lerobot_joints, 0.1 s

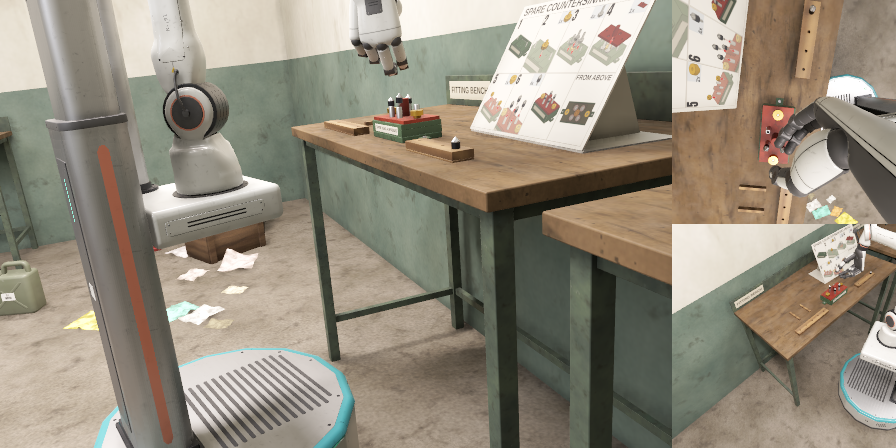R joints 39 -10 110 -7 89 66, 488 -178 1055, 63 55 -55, -37 -41 -83, 32, tips 21 40 176, 34 93 178, 9 93 178, -14 57 94, -30 56 84. Torso joints 400. Base. Camera -375 -1227 1058, 50 82 -28, 83 -55 -11
{"j1.pos": 39.4, "j2.pos": -9.6, "j3.pos": 109.8, "j4.pos": -6.8, "j5.pos": 89.2, "j6.pos": 66.2, "grip.pos": 23, "thumb_x.pos": 21.0, "thumb_y.pos": 39.8, "thumb_z.pos": 176.3, "index_x.pos": 33.8, "index_y.pos": 93.1, "index_z.pos": 178.2, "middle_x.pos": 8.9, "middle_y.pos": 92.7, "middle_z.pos": 177.9, "ring_x.pos": -14.1, "ring_y.pos": 57.1, "ring_z.pos": 93.5, "little_x.pos": -30.5, "little_y.pos": 55.5, "little_z.pos": 84.4, "t1.pos": 400.3, "forward.pos": 0.0, "left.pos": 0.0, "turn_left.pos": 0.0}

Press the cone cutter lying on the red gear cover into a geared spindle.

{"j1.pos": 35.9, "j2.pos": -10.7, "j3.pos": 110.0, "j4.pos": -11.7, "j5.pos": 86.2, "j6.pos": 66.1, "grip.pos": 23, "thumb_x.pos": 20.8, "thumb_y.pos": 39.9, "thumb_z.pos": 176.4, "index_x.pos": 33.8, "index_y.pos": 93.3, "index_z.pos": 178.2, "middle_x.pos": 8.9, "middle_y.pos": 92.9, "middle_z.pos": 178.0, "ring_x.pos": -13.8, "ring_y.pos": 57.3, "ring_z.pos": 93.0, "little_x.pos": -30.0, "little_y.pos": 55.5, "little_z.pos": 83.6, "t1.pos": 400.3, "forward.pos": 0.0, "left.pos": 0.0, "turn_left.pos": 0.0}
